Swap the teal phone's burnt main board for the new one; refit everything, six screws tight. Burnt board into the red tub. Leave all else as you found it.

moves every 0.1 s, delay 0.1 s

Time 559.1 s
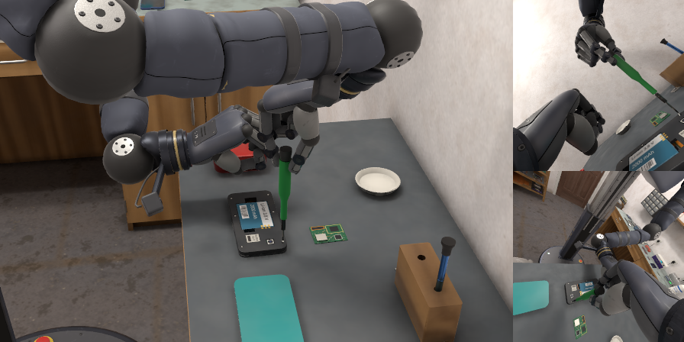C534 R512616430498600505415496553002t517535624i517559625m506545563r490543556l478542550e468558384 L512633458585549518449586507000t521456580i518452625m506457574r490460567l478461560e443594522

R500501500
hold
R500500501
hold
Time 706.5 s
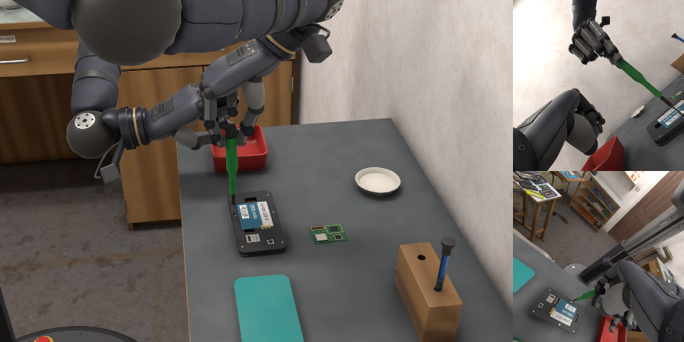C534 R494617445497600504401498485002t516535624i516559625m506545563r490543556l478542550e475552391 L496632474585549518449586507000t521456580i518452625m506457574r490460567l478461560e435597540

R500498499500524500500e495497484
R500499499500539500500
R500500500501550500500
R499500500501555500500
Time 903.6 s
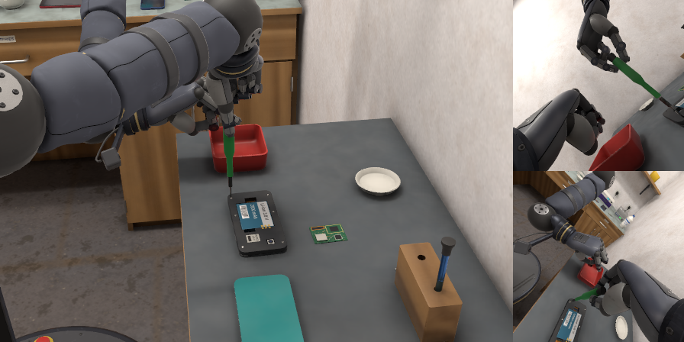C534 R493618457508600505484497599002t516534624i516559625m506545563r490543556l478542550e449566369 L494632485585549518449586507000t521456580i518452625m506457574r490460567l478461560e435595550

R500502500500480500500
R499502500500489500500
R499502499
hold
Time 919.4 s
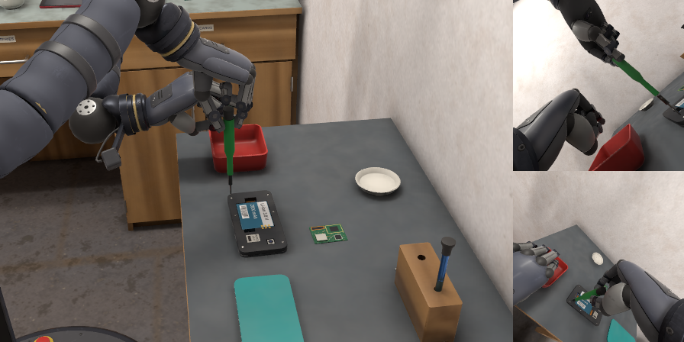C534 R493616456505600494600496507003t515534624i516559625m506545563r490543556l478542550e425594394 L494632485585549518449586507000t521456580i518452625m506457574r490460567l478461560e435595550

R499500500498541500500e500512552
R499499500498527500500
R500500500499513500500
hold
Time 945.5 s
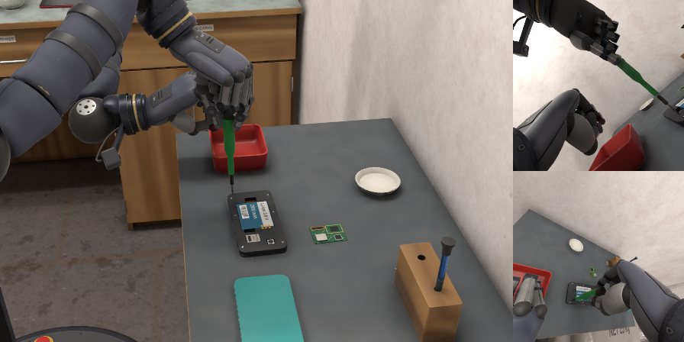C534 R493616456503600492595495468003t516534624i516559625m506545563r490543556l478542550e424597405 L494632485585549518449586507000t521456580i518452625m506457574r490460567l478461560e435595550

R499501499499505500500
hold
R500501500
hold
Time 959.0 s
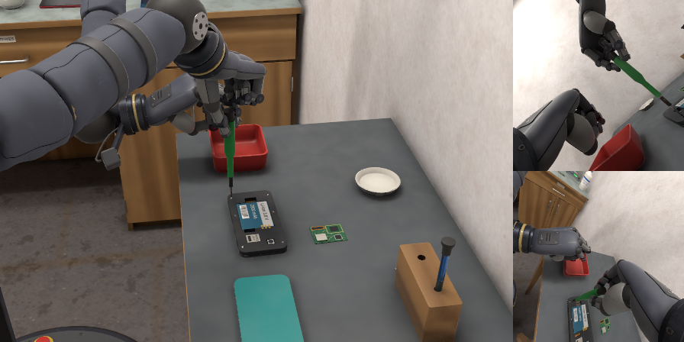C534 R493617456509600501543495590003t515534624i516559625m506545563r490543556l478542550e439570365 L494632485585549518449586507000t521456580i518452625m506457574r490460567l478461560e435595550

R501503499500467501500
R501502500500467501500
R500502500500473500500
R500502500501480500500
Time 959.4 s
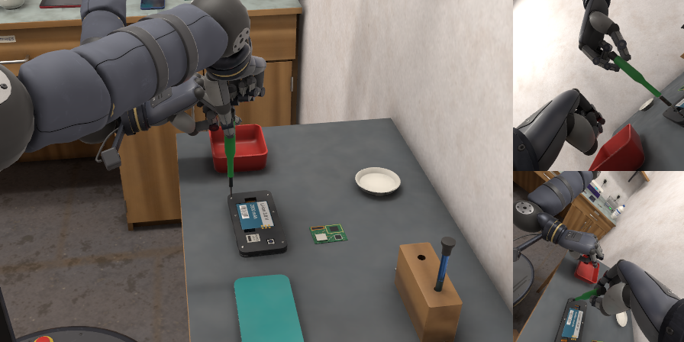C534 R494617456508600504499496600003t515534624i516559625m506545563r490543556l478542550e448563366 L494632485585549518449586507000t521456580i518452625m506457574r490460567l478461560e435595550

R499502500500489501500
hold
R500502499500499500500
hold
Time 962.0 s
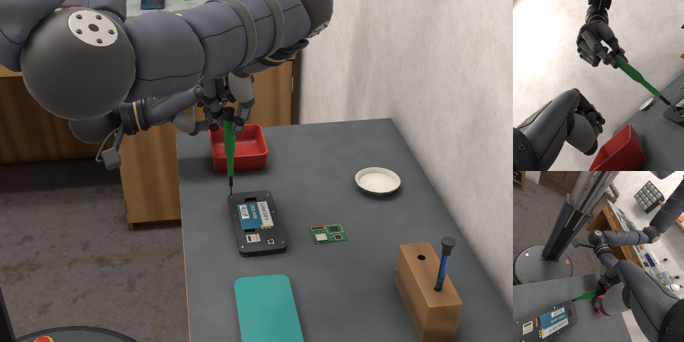C534 R494617456501600509420495560003t516534624i516559625m506545563r490543556l478542550e465561382 L494632485585549518449586507000t521456580i518452625m506457574r490460567l478461560e435595550

hold
hold
hold
R499501500
hold
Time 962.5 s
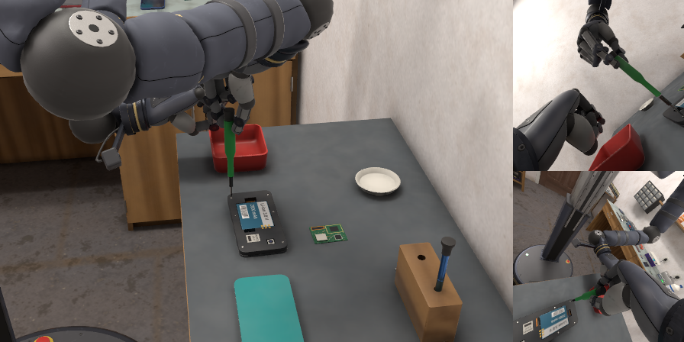C534 R494617456501600509420495560003t516534624i516559625m506545563r490543556l478542550e465561382 L494632485585549518449586507000t521456580i518452625m506457574r490460567l478461560e435595551

R500501500
hold
hold
R498501500
R496501499
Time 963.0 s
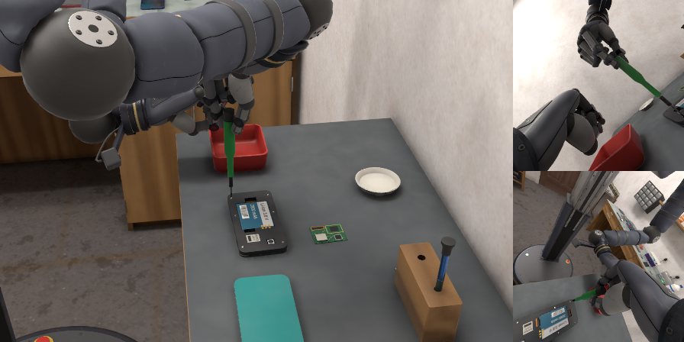C534 R494617456501600509420495560003t516534624i516559625m506545563r490543556l478542550e465561382 L494632485585549518449586507000t521456580i518452625m506457574r490460567l478461560e435595550

R493501499
R492501499
R494500499
hold
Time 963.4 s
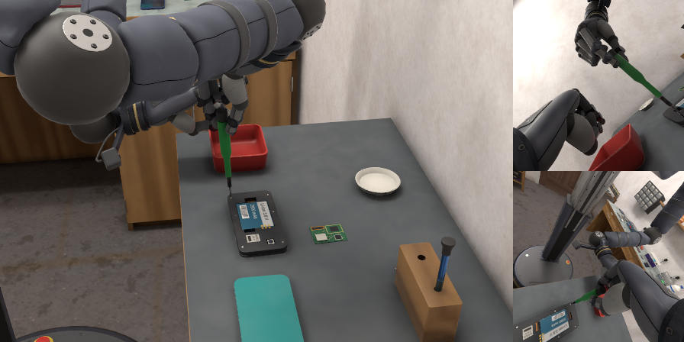C534 R491617456501600509420496559003t516534624i516559625m506545563r490543556l478542550e463561381 L494632485585549518449586507000t521456580i518452625m506457574r490460567l478461560e435595550

hold
hold
R500498500500516500500 L509500502
R500495500500533500500t504521492i504480491e481500474 L518500503
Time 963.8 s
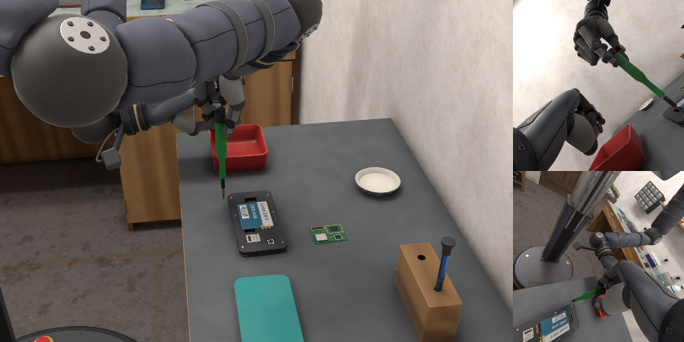C534 R491617456501600508421496561003t516534624i516559625m506545563r490543556l478542550e462562379 L494632485585549518449586507000t521456580i518452625m506457574r490460567l478461560e436595551

R499494499500540500500t503522492i504479491 L522500503
R500494499501540500500 L521499502
R503495501501540500500 L521499503
R507496502500540500500 L520500504
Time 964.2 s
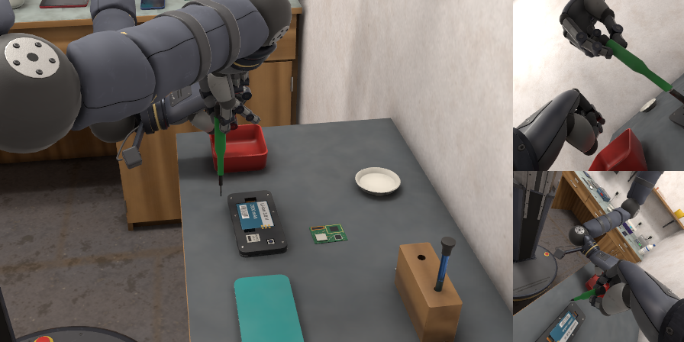C534 R491615456505600507461496592002t516534624i518559625m506545563r490543556l478542550e454562369 L503632486585549518449586507000t521456580i518452625m506457574r490460567l478461560e439594551

R510497503500540500500 L513500503
R511499503500540500500
R511500502500540500500 L500500500
R512500502500540499500t504522492
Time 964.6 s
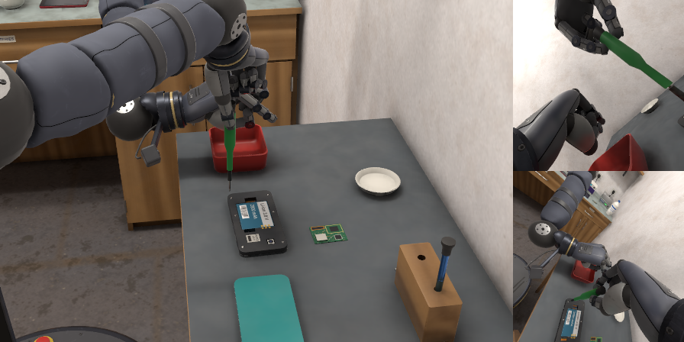C534 R495614456508600503519496598002t516534624i519559625m506545563r490543556l478542550e446563364 L508632487585549518449586507000t521456580i518452625m506457574r490460567l478461560e441593550

R512500502500540499500
R513500503500540500500
R513500503499540500500
R513500503499541500500
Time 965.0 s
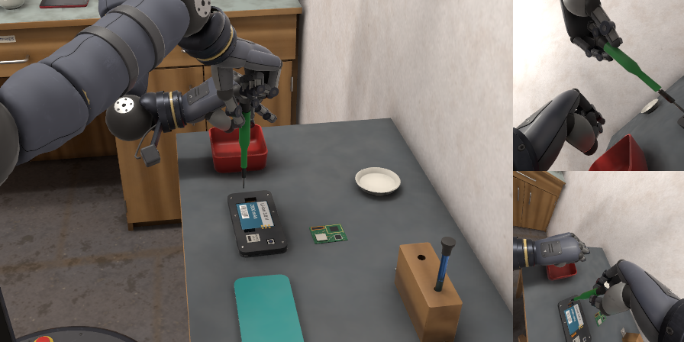C534 R500614457508600499570495571002t516534624i519559625m506545563r490543556l478542550e441573370 L508632486585549518449586507000t521456580i518452625m506457574r490460567l478461560e441593550

R512500502499541500500
R512501502499541500500
R509503502499540500500
R506504501499540500500t504522491
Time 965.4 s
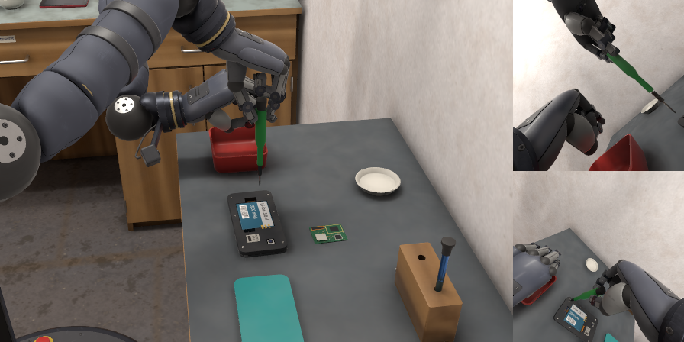C534 R506614458506600494599495512002t516534624i519559625m506545563r490543556l478542550e440587391 L508632487585549518449586507000t521456580i518452625m506457574r490460567l478461560e441593550

R503505501499541501500e504513547
R501505501499538501500
R500503501499524501500
hold
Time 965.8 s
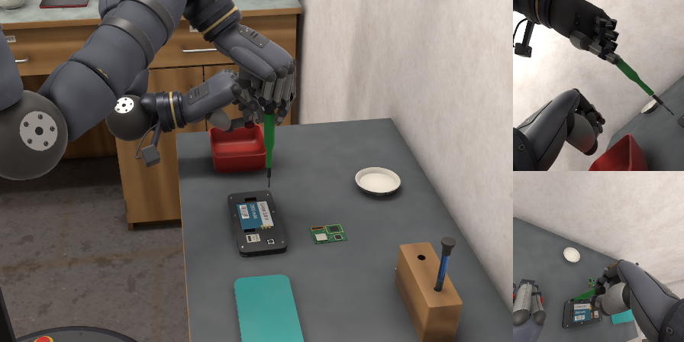C534 R507616458501600492591495458002t517535624i519559625m506545563r490543556l478542550e441591408 L508632487585549518449586507000t521456580i518452625m506457574r490460567l478461560e441593551

R499500500499501500500
hold
Rt505522492
hold
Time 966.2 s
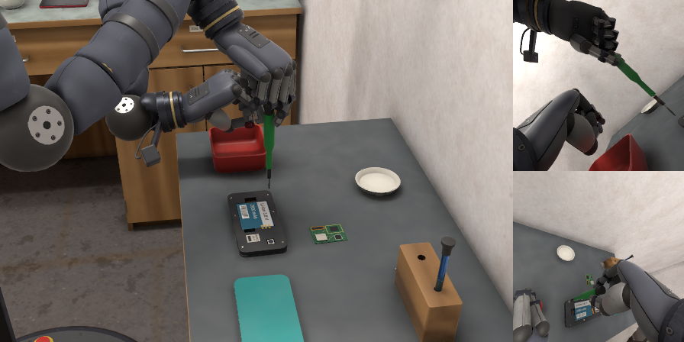C534 R507616458501600491589495455002t517535624i519559625m506545563r490543556l478542550e441591408 L508632486585549518449586507000t521456580i518452625m506457574r490460567l478461560e441593551

hold
hold
hold
hold
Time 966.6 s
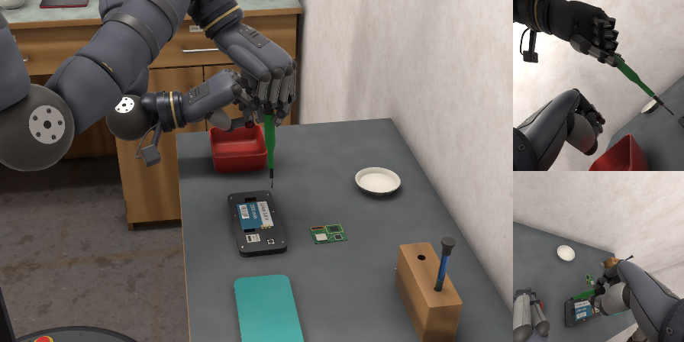C534 R507616458501600491590495456002t519534624i519559625m506545563r490543556l478542550e441591409 L508632487585549518449586507000t521456580i518452625m506457574r490460567l478461560e441593551

hold
hold
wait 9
Rt501522491
hold
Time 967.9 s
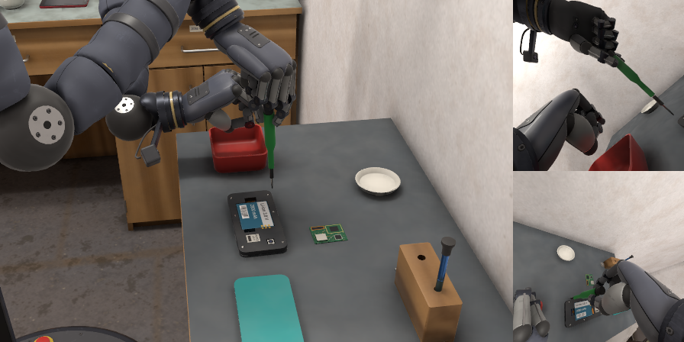C534 R507616458501600491590495456002t519534624i519559625m506545563r490543556l478542550e441591409 L508632487585549518449586507000t521456580i518452625m506457574r490460567l478461560e441593551

hold
R500502499498500503500
R500503499496500505500
R500502500
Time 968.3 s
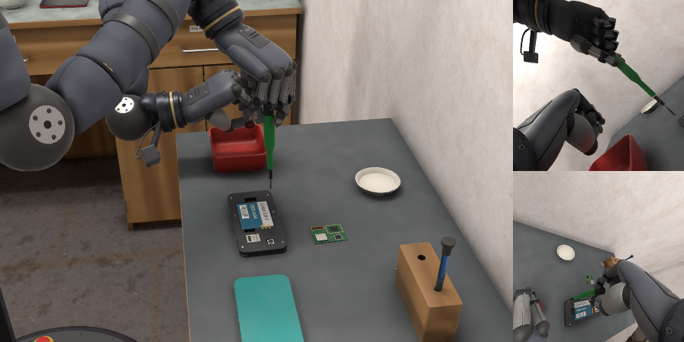C534 R507616458499599490590496456002t518534624i519559625m506545563r490543556l478542550e441591409 L508632487585549518449586507000t521456580i518452625m506457574r490460567l478461560e441593551

hold
hold
hold
hold
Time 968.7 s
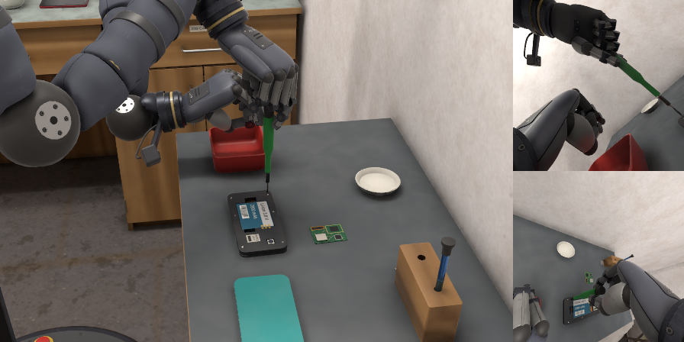C534 R507617458497599487590498456002t518534624i519559625m506545563r490543556l478542550e442591410 L508632487585549518449586507000t521456580i518452625m506457574r490460567l478461560e441593551

R500500500
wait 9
R501499500
R501500500
R501501500
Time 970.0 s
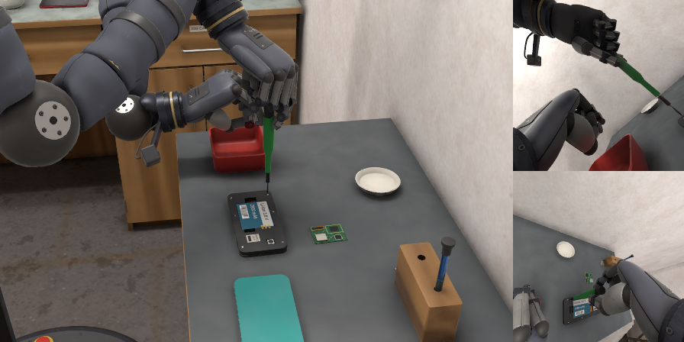C534 R507617458497599488590498456002t518534624i519559625m506545563r490543556l478542550e442591410 L508632487585549518449586507000t521456580i518452625m506457574r490460567l478461560e441593551

R500503500
hold
R500502500
hold
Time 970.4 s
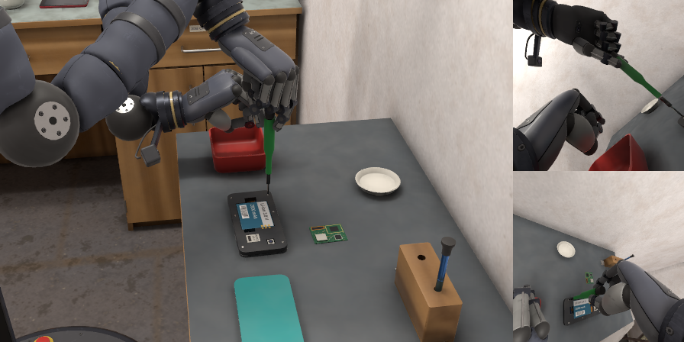C534 R507618458497599488590498456002t518534624i518559625m506545563r490543556l478542550e442591410 L508632487585549518449586507000t521456580i518452625m506457574r490460567l478461560e441593551

hold
R499503500
R499504500
R498505499
R498506499
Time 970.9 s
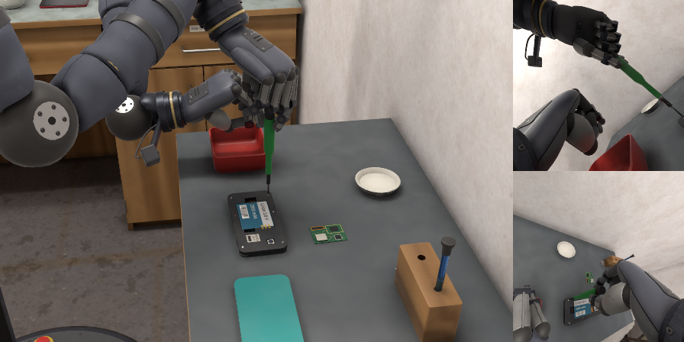C534 R507618458497599488590497456002t518535624i518559625m506545563r490543556l478542550e442591410 L508632487585549518449586507000t521456580i518452625m506457574r490460567l478461560e441593551

R498506499500495501500
R499506499500490501500
R500506498499487501500
R500505498499488501500
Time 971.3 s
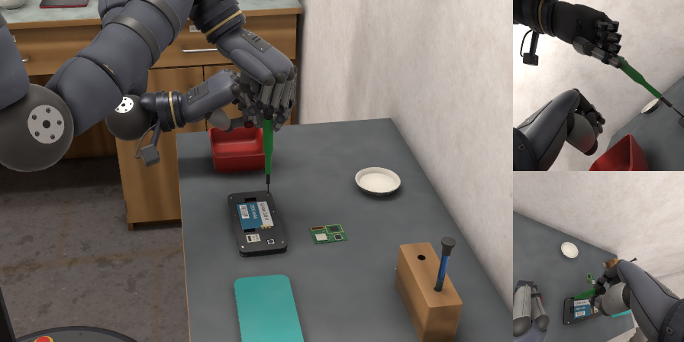C534 R507618458498599488593497464002t518535624i518559625m506545563r490543556l478542550e441591408 L508632487585549518449586507000t521456580i518452625m506457574r490460567l478461560e441593551

R499505499500492501500
hold
hold
hold
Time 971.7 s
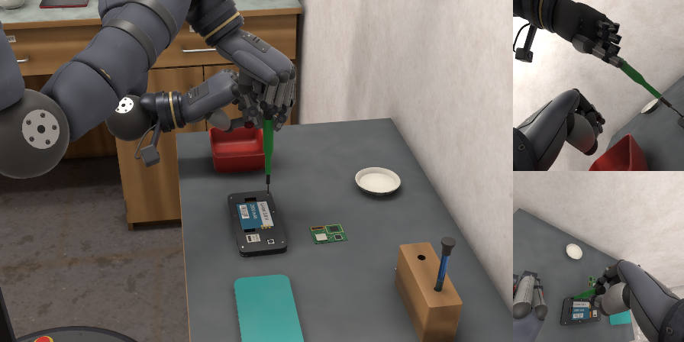C534 R507618458499599487596497473002t518535624i518559625m506545563r490543556l478542550e441590404 L508632487585549518449586507000t521456580i518452625m506457574r490460567l478461560e441593551

R500506499500495501500
R500506498500489501500
R499505498499487500500e500495482
R499506498499488500500
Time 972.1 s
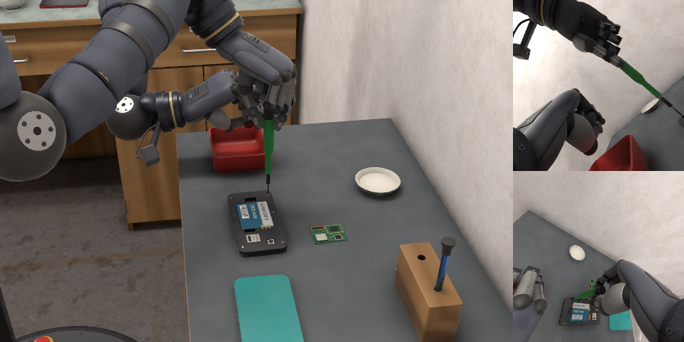C534 R507618458501599487599497485002t519535624i518559625m506545563r490543556l478542550e441589400 L508632487585549518449586507000t521456580i518452625m506457574r490460567l478461560e441593551

R500506499500492501500
hold
hold
hold
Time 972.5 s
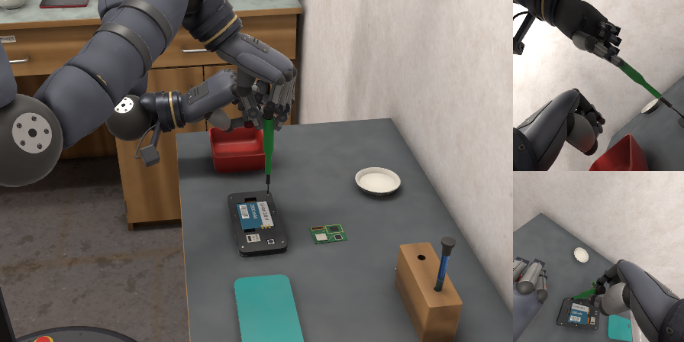C534 R507618458502599488600497492002t519535624i518559625m506545563r490543556l478542550e441588397 L508632487585549518449586507000t521456580i518452625m506457574r490460567l478461560e441593551

R499505498499494501500
R499505498499489501500
R500506498500487501500
R500506498500488501500
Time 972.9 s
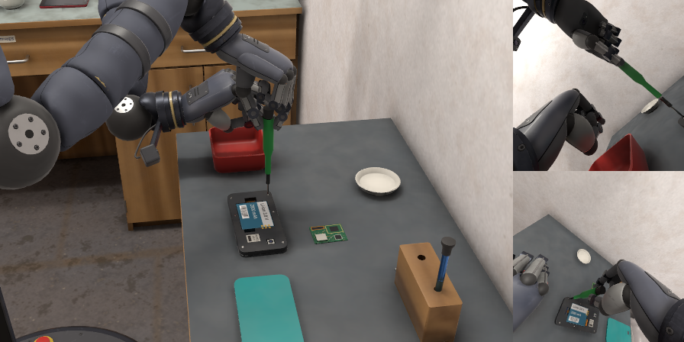C534 R507618458503599488600497504002t520535624i518559625m506545563r490543556l478542550e441587394 L508632487585549518449586507000t521456580i518452625m506457574r490460567l478461560e441593551

R499505499500492500500
Rt499521492
hold
R500506499499500501500
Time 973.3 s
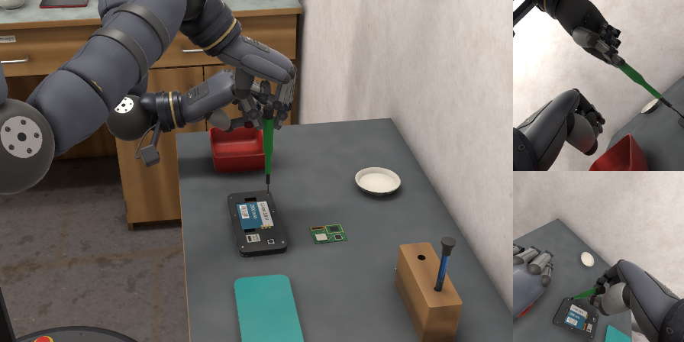C534 R507618458505599488599496511002t520535624i518559625m506545563r490543556l478542550e441586391 L508632487585549518449586507000t521456580i518452625m506457574r490460567l478461560e441593551

hold
hold
R499506498500494501500
R500506498500489501500
